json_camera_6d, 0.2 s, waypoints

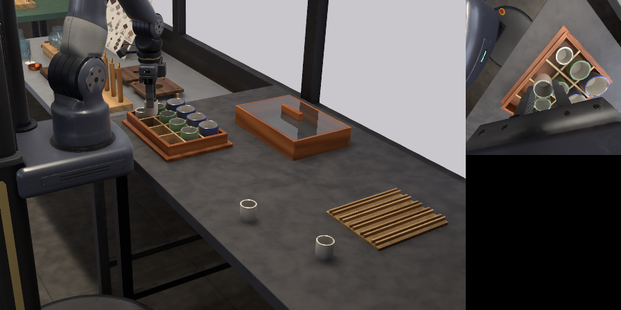R -237 -158 1847, -2 90 44, 1 -44 90, 38. Base. Camera 790, 3 -90 -44
{"arm": {"position": [-0.237, -0.158, 1.847], "rotation": [-1.000, -0.019, 0.002, 0.011, -0.439, 0.899], "gripper": 0.038}, "base": [0.000, 0.000, 0.000]}

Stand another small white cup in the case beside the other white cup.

{"arm": {"position": [-0.239, -0.152, 1.854], "rotation": [-1.000, -0.025, 0.001, 0.012, -0.442, 0.897], "gripper": 0.029}, "base": [0.000, 0.000, 0.000]}
